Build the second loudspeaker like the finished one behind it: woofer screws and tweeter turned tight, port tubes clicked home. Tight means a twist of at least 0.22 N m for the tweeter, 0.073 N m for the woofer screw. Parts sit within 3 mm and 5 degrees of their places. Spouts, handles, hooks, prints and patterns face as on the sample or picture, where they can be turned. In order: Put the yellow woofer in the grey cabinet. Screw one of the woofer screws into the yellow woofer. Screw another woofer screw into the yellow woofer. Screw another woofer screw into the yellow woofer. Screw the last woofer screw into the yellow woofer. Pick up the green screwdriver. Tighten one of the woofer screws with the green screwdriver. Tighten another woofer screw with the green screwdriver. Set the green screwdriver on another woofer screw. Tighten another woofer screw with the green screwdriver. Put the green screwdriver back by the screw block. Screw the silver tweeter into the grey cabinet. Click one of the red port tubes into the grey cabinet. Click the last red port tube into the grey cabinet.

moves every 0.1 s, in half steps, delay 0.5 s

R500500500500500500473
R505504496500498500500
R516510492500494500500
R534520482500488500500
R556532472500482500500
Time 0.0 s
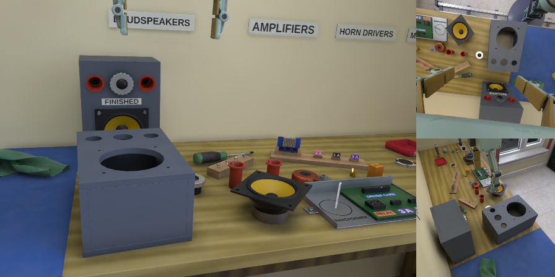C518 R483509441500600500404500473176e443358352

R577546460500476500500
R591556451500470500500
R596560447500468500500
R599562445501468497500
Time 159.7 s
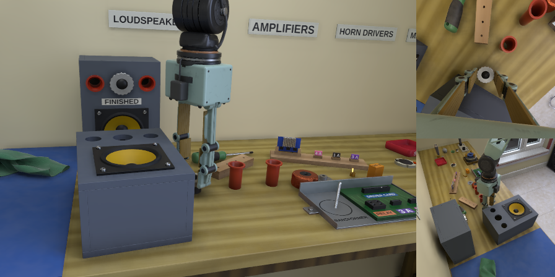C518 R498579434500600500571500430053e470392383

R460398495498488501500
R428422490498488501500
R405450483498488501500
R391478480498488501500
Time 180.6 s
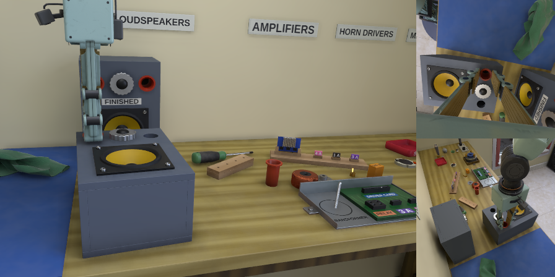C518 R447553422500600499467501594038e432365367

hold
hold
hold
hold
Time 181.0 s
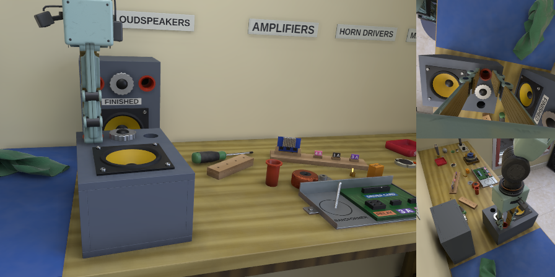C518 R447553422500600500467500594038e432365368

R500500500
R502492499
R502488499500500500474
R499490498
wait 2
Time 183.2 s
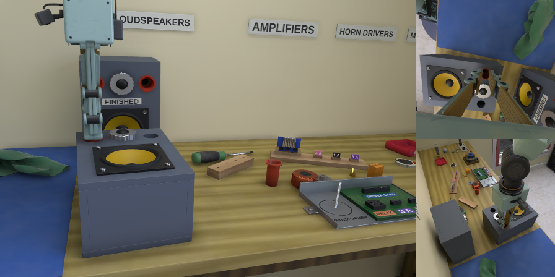C518 R447553422500600500467500594022e432365367

R501500502500500500526
R501498502
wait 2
R501502502
R500506500
R500508500500500500489
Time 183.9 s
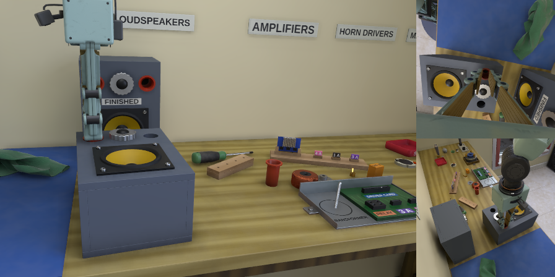C518 R447553422500600500466500594022e432365367

R500506500
hold
hold
hold
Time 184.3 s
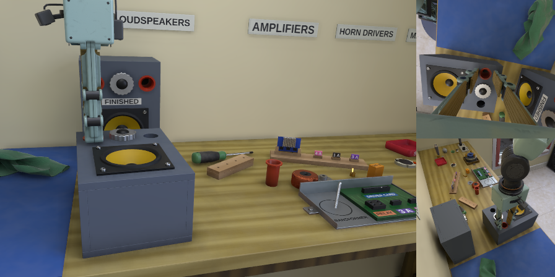C518 R447553423500600500466500594048e432365368

hold
R499502503
R499498503
hold
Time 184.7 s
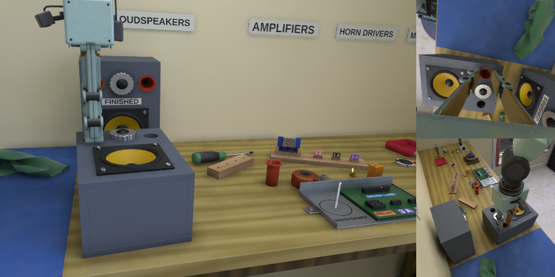C518 R447553422500600500466500594038e433365368

hold
hold
R499498503500500500511
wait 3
R500494500
R500484500502500499500
R502468499
R501452497
R507446502
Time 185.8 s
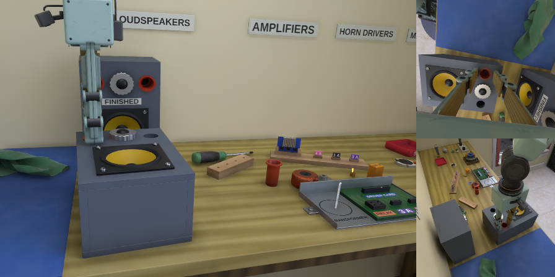C518 R447553423500600500466500594050e432365368

R519450506
R550464514498500501505
R583478524
R610488529
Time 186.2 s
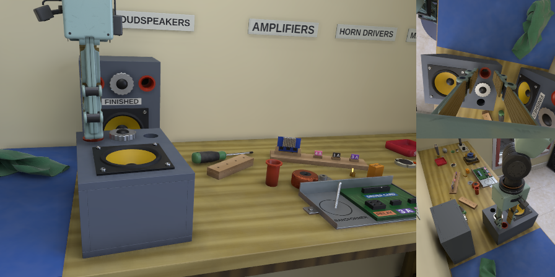C518 R447549423500600501466500594050e432363365

R622496533
R627502533
R629506535
R628508533
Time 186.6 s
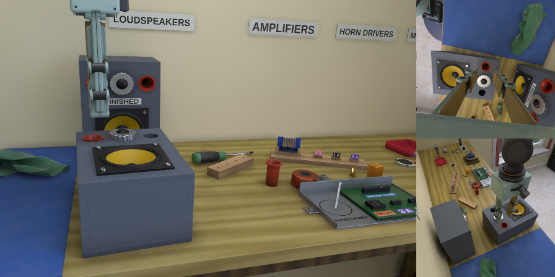C518 R452539424500600501466499594051e432358358

R629510535
R629514535
R629516535
R627518535
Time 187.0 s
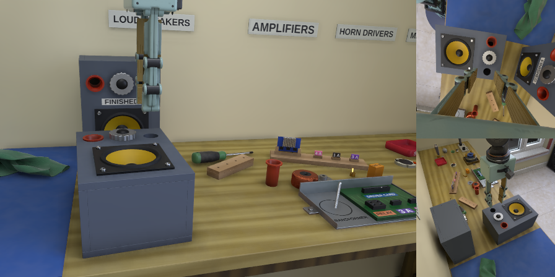C518 R476537431499600500466500594055e446363360

R625522536
R623528535
R620538532
R597548527
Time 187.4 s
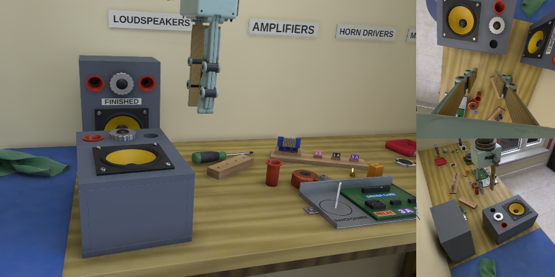C518 R503539438498600499466500594055e462372365

R564556518
R534564511
R512572504
R503566501
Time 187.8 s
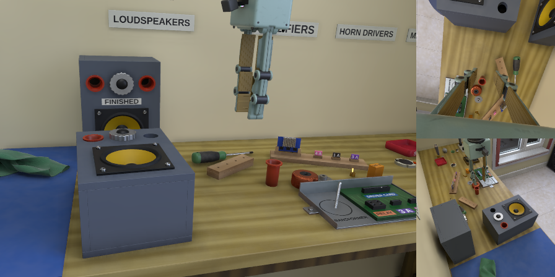C518 R530543445498600499466500594055e478385371

R498548501
R498526501
hold
hold
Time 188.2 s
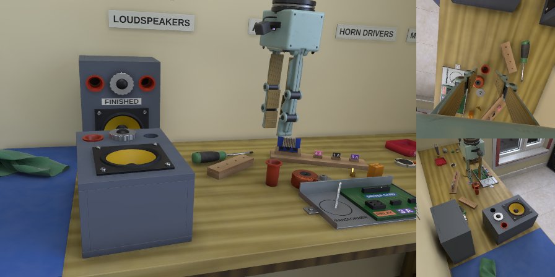C518 R545554449498600499466500594055e488398376

hold
hold
hold
hold
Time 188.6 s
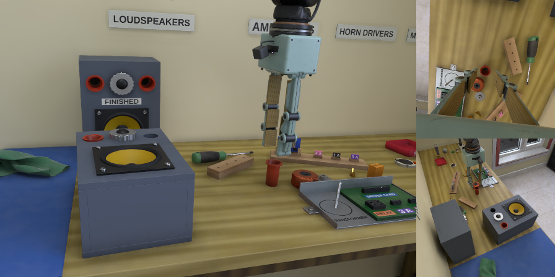C518 R546564449500600500466500594055e490403379

hold
R500510500
R500522500
R502532499
R501530497
R500524500
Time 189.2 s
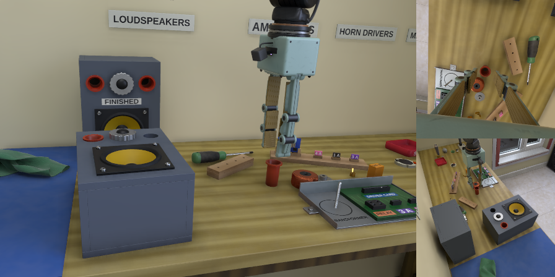C518 R545565449500600500466500594055e490403379

R500518500
R500510500
hold
hold
